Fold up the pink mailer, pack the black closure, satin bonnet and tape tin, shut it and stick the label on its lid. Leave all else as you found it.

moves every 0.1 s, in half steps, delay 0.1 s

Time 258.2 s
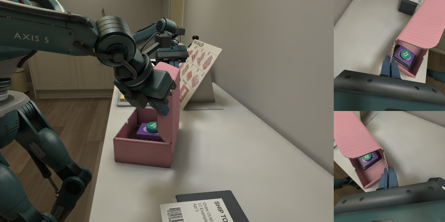C523 R501553372540576552582496443002e412497313 L510553439524575439405504468002e445534522

R488502508502536493500e492434512 L486508499497462497500
R490502506500532494500e500442518 L489508499497468497500
R488504508500530494500e500458516 L489508499498468494500
R488506508502530493500e501490504 L487510498498468494500
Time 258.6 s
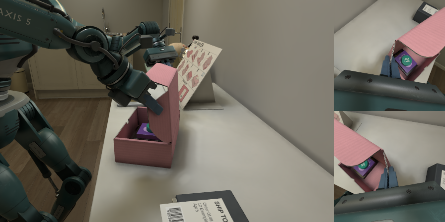C523 R498554374558572539562493422002e409485314 L507553438544571446419507442002e442537526

R488506508502530493500e499524490 L489510496498468494500
R491506508502530493500 L489510496496470495500
R489508509503536492500 L486512496493464492500
R486508512505546488500 L483514493491454489500
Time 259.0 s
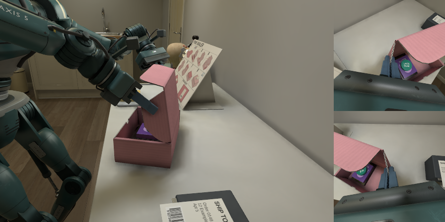C523 R495554376569567526543491410002e409488312 L504554437559567455434509426002e440540526

R486510515508552485500 L482516492487446488500
R489510515512554484500 L484516490487446488500
R491510514512554484500e553538539 L484516490484446488500
R491510514514552482500e558532550 L484516490482446489500
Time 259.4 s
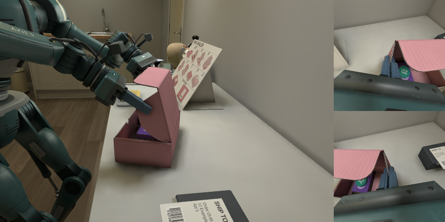C523 R492556379582557504509494401002e415499314 L500555435578557474464506407002e439550517

R484518512509540474500e547542544 L480524496483458478500e494526457
R473528505501520459500e529562530 L473534503487480461500e461540505
R466538503493506447500e516576521 L468544509492494448500
R467542502492502446500e510584523 L470548511492498446513
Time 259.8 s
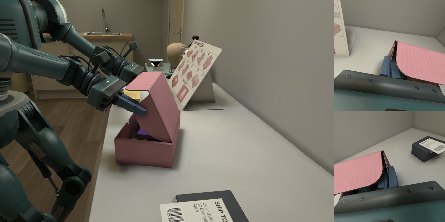C523 R489559381591539484482502402002e424509323 L496559433592538490490497401002e435558510

R477532501494502460500e504570520 L477538507496498459500
R487518498497502481500e499536508 L488522505
R497504500e498510501
L500502500500500500500
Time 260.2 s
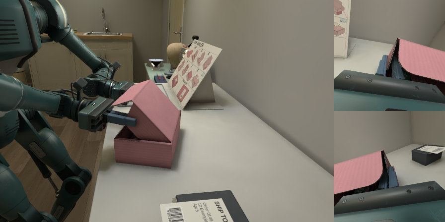C523 R484565382598511483482504402002e425522326 L491565434599510489490497401015e427564514

L483500502
L454496506
L433492506
L429494507
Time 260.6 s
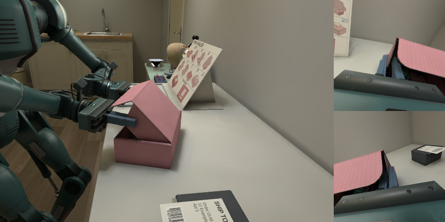C523 R484565382598511482482503402002e425522326 L487565435599510489490496401015e425565515

L450496531
L480498565500500500508e480478565
L508494567511510512500e499450584
L522488537524528530514e523426578
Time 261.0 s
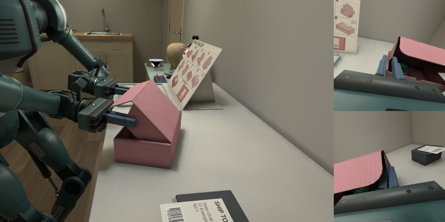C523 R484565382598511482482503402002e425522326 L476564442599511489490496401017e419565522

L523484511533538540500e538410565
L522482504536542543500e542404554
L520484504536542543508e540404542
L517484507536542543500
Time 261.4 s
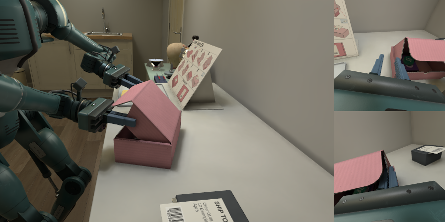C523 R484565382598511483482503402002e425522326 L480562447591533474470509405031e425548536

L515486508535542546509
L512484508537542548500
L510482505537544548508
L506484500538546549500
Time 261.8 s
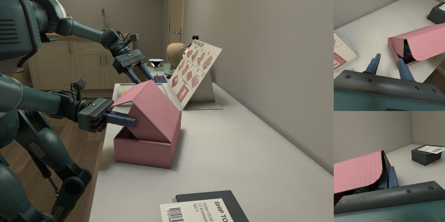C523 R484565382598511482482503402002e425522326 L484558448566566463439518423048e433530541

L502484493535546546513
L503478479525544537500
L502476466514542528518
L502476451507540523500
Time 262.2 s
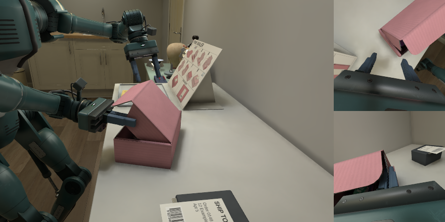C523 R484565382598511482482503402002e425522326 L486554447526591469412509454069e444521532

L498480438504540520517
L495486430504540520500
L493496426504542520500
L493514410504552526500
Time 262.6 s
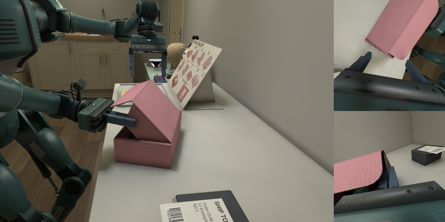C523 R484565382598511482482503402002e425522326 L486549435501595469402495481095e453518517

L490526407505554527500
L492520440505534517500
L498508483501510504500
L503500503
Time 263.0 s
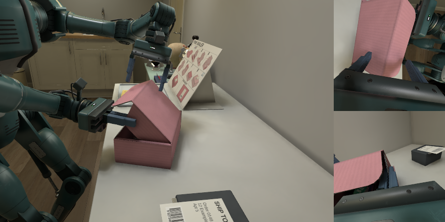C523 R484565382598511482482503402002e425522326 L484553419476594476403479513095e458517494

L501500502
hold
L500500500500500500492
L506514495
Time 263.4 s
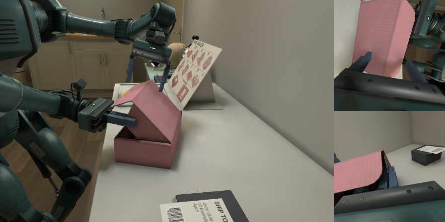C523 R484565382598511482482503402002e425522326 L485553419476594476403479513095e458518494

R500500500502500499513 L512530489
L512530489500502503500
L506516495
L502506499500500500500
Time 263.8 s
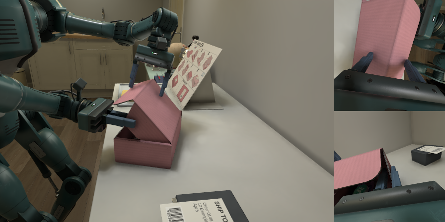C523 R484565382598511482482503402015e425523326 L486557417476594476403479514087e458519492

R498500501
R479498503e491514492
R451494508e481528487
R434494510e475540487
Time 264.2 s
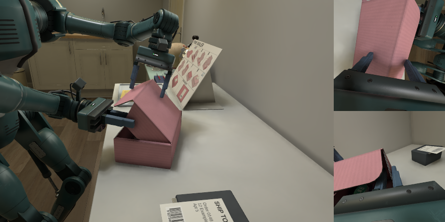C523 R482565382598511483482504402015e424524326 L487557417476594476403479514087e458519491

R431492513e471546488
R444496482e451536466
R463496440497500500503 L500502500500500500497
R494498412480490499500 L497510500498500489500
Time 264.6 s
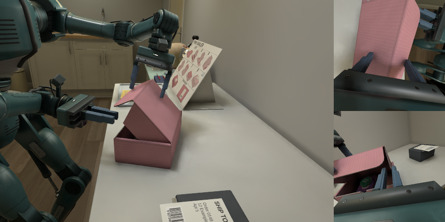C523 R470564384598511483482504402015e417532322 L487557417476594476403479514087e458519491

R520498408456474499500e406436415 L494520500497500473493e493508538
R534500409439466500500e386442422 L493526501495500464500e493510549
R535502410435464502504e384448437 L496528501494500460491e491512548
R535502410432464501500e390456453 L501526502494500460500
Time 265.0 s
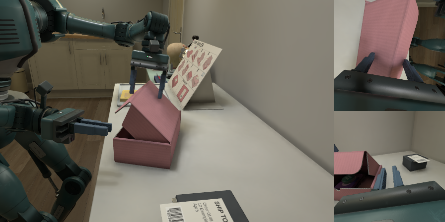C523 R470563367599508492493484402018e398522305 L486559417488596474401491514079e457521498

R534504411433464503500e406460468 L503522500494500460491
R534506409433464503500 L508518501494500463500
R534506411436464503504 L510516499495500467490
R531508417440466502500 L511514501496500471500
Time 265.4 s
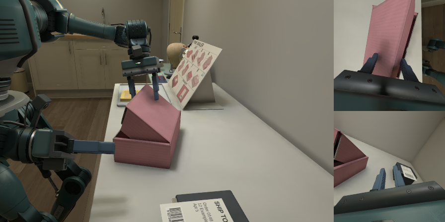C523 R479564346598511516519436426022e378513298 L486564417518593469404524514062e455523505

R525508425446470502500 L507514502499500477500
R524508431450474501503 L506514500498500480496
R524506431450474501500e518474500 L498518501498500489500e497506505
R526508432450472501500 L491526502499500496500e495512507
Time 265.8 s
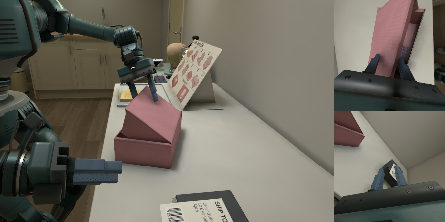C523 R484565331593520530532415458029e374511297 L487566417534588467409540513050e454525509

R536510431452474503500 L489528502501500507500
R552526438460478503500e573490513 L484530503506500524500
R555528454472484501500 L484526503506500537505
R533522477486492502500 L484526503507500544500
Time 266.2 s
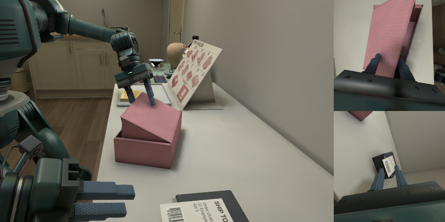C523 R490567317587532538536407496029e384505299 L485570417535588467410541513050e453527509

L486526502507500544505
L487526501507498544500
L490524501506498537500
L494520500503500521500
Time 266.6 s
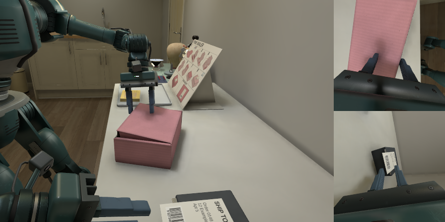C523 R496570312584537540537407507029e390506300 L482575418505596471402510514060e454528504

L496516501
L498512501
L504498505499500498460
L518468514496500490460
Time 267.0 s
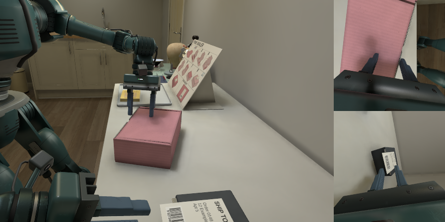C523 R496570312584536539537407506029e390506300 L482577418497596472401501514059e455529502

L538444528493500480460
L557440540490502477460
L566456551490502477460
L572460554489502478500
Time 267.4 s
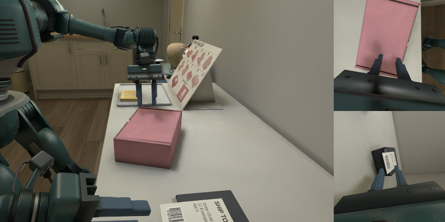C523 R496570312584536540537407506029e390506300 L488569423508594468402513515032e454525509

L558466545491500481500
L531480523
hold
hold
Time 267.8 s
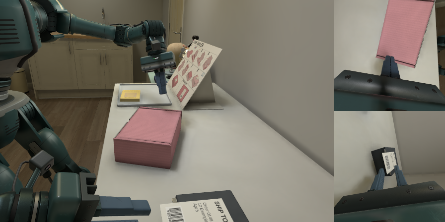C523 R496570312584536539537407506029e390506300 L499562432519591463404526514000e452523516

L500502500
hold
hold
L500502500
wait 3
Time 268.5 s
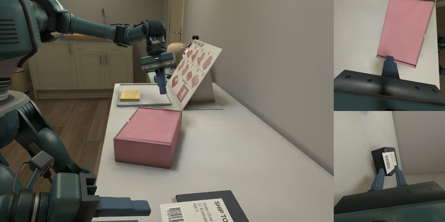C523 R496570312584537539537407506029e390506300 L500562432519591463404526514000e452523516

R518516511504498480500
R534530518507498462500
R545538521505500463500
R548524521503500476471
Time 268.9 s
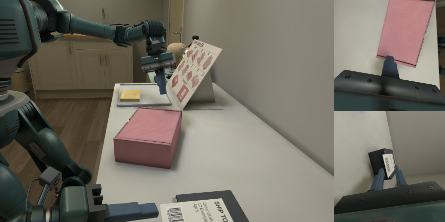C523 R501574314589521541522402504029e394513302 L500562432519591463404526514000e452523516

R534512518502500487500
hold
hold
hold
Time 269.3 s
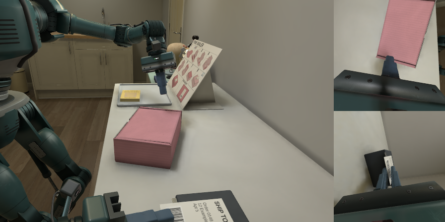C523 R506577317590513542514401503006e401521306 L500562432519591463404526514000e452523516

hold
hold
hold
R499498498
R486486496
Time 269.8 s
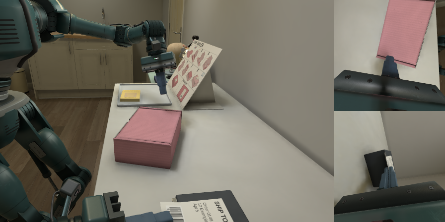C523 R506576317590513542514401502000e401521306 L500562432519591463404526514000e452523516

R475474496
R465466494
R469464495
R469466495
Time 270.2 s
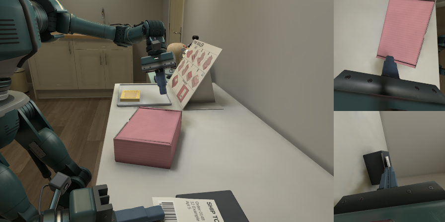C523 R502572316590514541514401502000e395517303 L500562432519591463404526514000e452523516

R467464499500500500500
R461458513500506500500
R459454536500510500500
R469468567499512498500
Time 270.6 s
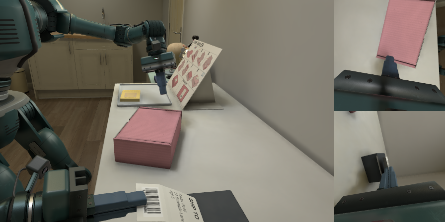C523 R495564317591514540514401502000e385512299 L500562432519591463404526514000e452523516

R480486592499512498500
R485502601500510500500
R487502597500510500500
R488502596502510499500
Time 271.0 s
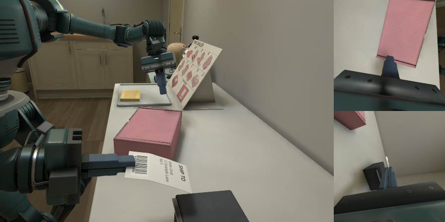C523 R490560331594514532514401501000e377514297 L500562432519591463404526514000e452523516

R488502601500510500500
R488502604500512500500e554512513
R488502607500512500500e570510519
R488504604498512501500e578520528
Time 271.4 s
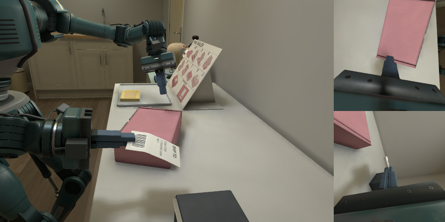C523 R487560354596513525514401499000e383517299 L500562432519591463404526514000e452523516

R486504605498514501500e583532536
R486502603500514500500e586538547
R488502604500512500500e590540557
R493504604500510500500e589544568
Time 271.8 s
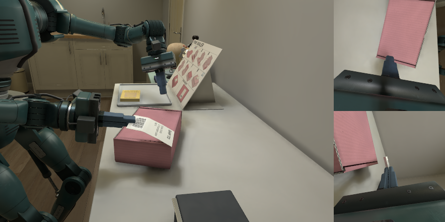C523 R484561376598514515514401499000e400522306 L500562432519591463404526514000e452523516

R499506608500508500500e587548581
R506508607e577546587
R513510606502502499500e569540591
R511508576e545528567
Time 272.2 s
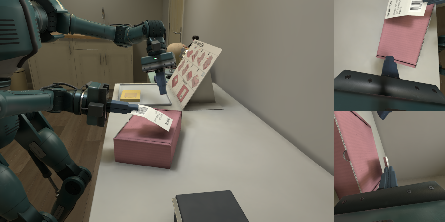C523 R483562398599514510514401498000e418532322 L500562432519591463404526514000e452523516

R506504534
R501500504
hold
R500500500
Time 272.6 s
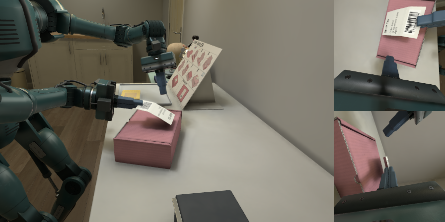C523 R485563408599513509514401498000e423535331 L500562432519591463404526514000e452523516

R500512500 L502508475500502500500
R497526500 L504518438e518504447
R494534500 L504526411500502500500e522506425
R493534501 L507528408500502500500e519506419
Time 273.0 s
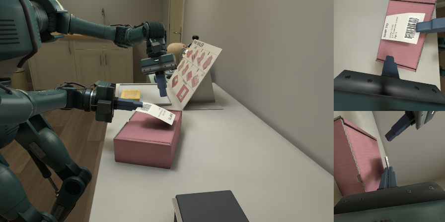C523 R485565408599514510514401498000e423537331 L500563428519591462404526514000e453524511

R490536504 L504538417e512514423
R489534502 L499550426e504520432
R490524501 L496552450
R496510501500500500510 L498546480
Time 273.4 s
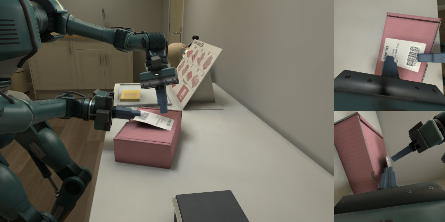C523 R483573408599513510514401498000e422540333 L501572408518591462405525515000e456527495

R498500501 L502530499
R500494503
R500494500 L500518503
hold
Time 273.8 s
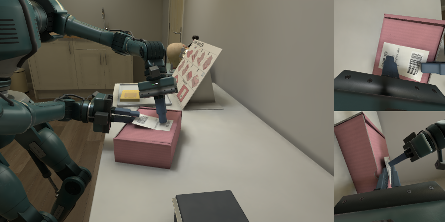C523 R482574409599513510514401498010e422541333 L501576405519590462405526515000e456529493

R487498501
R466498506
R447498509 L500506503
R444496509500500500530e494514502 L500490503
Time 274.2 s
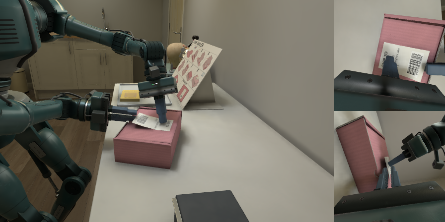C523 R480573409599513510514401498010e421542332 L501576405519590462405526515000e456529493

R450484491e491498487 L477484507
R457468466e481482463 L445488511
R468458443e470466441 L447508509
R480456432e463456434 L474530504
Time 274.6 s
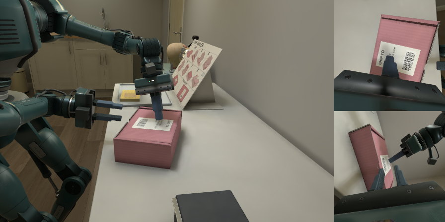C523 R468569407599514510514401498033e418542329 L496574406518591462405526515000e456529496

R490454431 L496528501
R493456432500500500540
R496470450 L500506503
R499488477 L498490501
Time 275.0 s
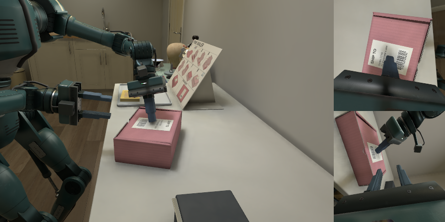C523 R464560393599514510514401498045e409532315 L492577407519590461405527515000e455530498

L476486506
L444488509
L445508511
R500500500 L473530505
